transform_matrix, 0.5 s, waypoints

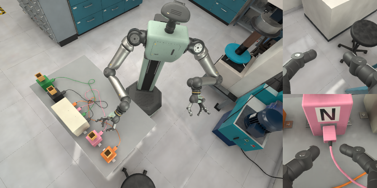R 673 -375 74, 59 -53 -60, -64 -77 4, 29, tips 0 -24 143, 23 81 143, 0 22 146, -23 82 143. L 556 266 257, 82 12 -57, 15 -99 1, 39, tips 0 29 145, 23 -98 133, 0 -27 146, -23 -102 129. Base. Camera 951 -244 1220, -46 10 -88, -6 99 14
right matrix: 0.485 -0.642 0.594 0.673 -0.362 -0.765 -0.532 -0.375 0.796 0.042 -0.604 0.074; gripper: 0.029; thumb: 0.000 -0.024 0.143; index: 0.023 0.081 0.143; middle: 0.000 0.022 0.146; ring: -0.023 0.082 0.143
left matrix: 0.559 0.152 0.815 0.556 0.091 -0.988 0.121 0.266 0.824 0.007 -0.566 0.257; gripper: 0.039; thumb: 0.000 0.029 0.145; index: 0.023 -0.098 0.133; middle: 0.000 -0.027 0.146; ring: -0.023 -0.102 0.129
base: 0.000 0.000 0.000

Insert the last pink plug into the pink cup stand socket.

right matrix: 0.454 -0.648 0.612 0.622 -0.338 -0.760 -0.555 -0.335 0.825 0.045 -0.564 0.143; gripper: 0.069; thumb: 0.000 -0.045 0.145; index: 0.023 0.102 0.130; middle: 0.000 0.042 0.146; ring: -0.023 0.101 0.130
left matrix: 0.560 0.152 0.815 0.557 0.091 -0.988 0.122 0.266 0.824 0.006 -0.567 0.257; thumb: 0.000 0.030 0.145; index: 0.023 -0.102 0.129; middle: 0.000 -0.028 0.146
